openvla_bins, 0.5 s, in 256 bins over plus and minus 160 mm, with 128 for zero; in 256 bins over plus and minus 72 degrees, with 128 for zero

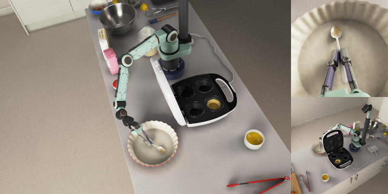R 21 227 1482, 70 70 11, -57 65 -49, 6. Camera 1345, -11 -60 -79

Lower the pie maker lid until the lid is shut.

128 128 128 128 128 128 61
